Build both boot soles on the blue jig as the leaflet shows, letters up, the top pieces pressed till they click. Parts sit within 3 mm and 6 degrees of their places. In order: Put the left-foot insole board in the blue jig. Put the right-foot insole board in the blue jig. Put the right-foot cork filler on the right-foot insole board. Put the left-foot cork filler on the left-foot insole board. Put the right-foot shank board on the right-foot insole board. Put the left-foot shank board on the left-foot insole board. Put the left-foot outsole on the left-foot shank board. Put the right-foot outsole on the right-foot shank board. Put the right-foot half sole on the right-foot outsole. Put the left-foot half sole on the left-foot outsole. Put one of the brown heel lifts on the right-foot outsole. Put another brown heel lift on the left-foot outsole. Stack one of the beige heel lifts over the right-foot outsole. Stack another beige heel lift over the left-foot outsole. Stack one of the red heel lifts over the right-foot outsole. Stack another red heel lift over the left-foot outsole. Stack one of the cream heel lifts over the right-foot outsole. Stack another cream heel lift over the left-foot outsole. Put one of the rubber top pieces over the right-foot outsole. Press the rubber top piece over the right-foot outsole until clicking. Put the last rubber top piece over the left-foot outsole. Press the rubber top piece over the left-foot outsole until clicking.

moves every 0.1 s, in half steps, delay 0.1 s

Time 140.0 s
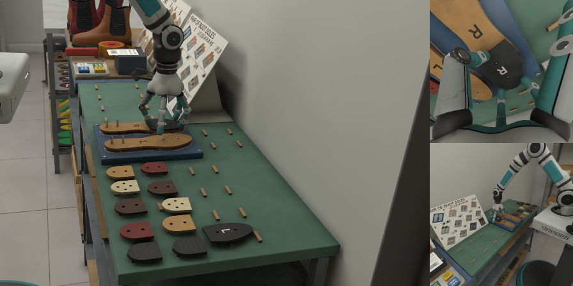C525 R474648598500600500596500529082t500454647i614463628m530540647r470540647l388463629e413509566

Rt500489500m505508500r495508500
Rt500491500
hold
Rm501501500r500501500
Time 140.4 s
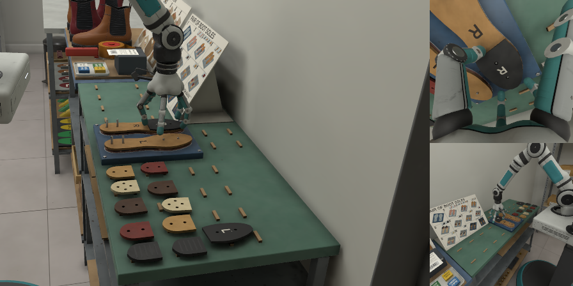C525 R474648598500600500596500529100t500443647i613463629m534547647r466547647l387463629e413509566

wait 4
R499496499
R499490499
R499480496
R501474490
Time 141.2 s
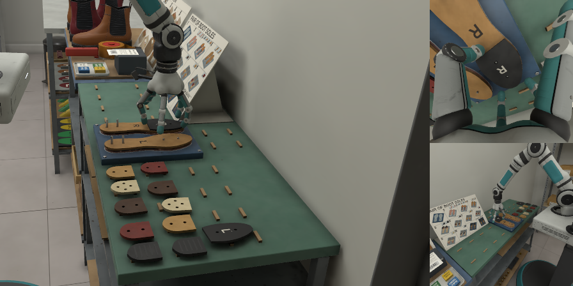C525 R474646598500600500596500529101t500442647i612464630m535548647r466548647l387463629e413509566

R507470473
R515470453
R526478430499500499500
R532488413
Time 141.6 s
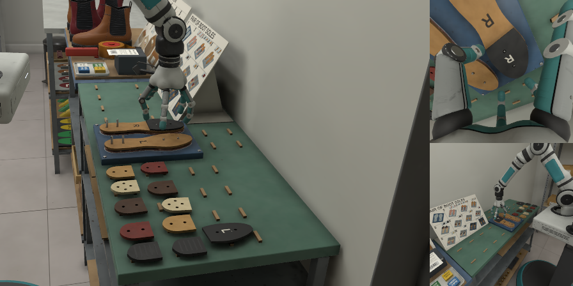C525 R476641591500600500596500529101t500442647i612464630m535548647r466548647l387463629e411506562

R536494403496500499500
R537498399
R537498399496500499500
R537498399494502497500
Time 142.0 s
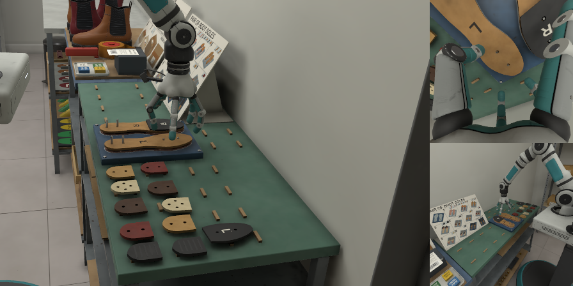C525 R484640571501600498596500529101t500442647i612464630m535548647r466548647l387463629e413506554

R539498398494502497500
R539498398494500497500
R536498398494500497500
R537498399494500497500
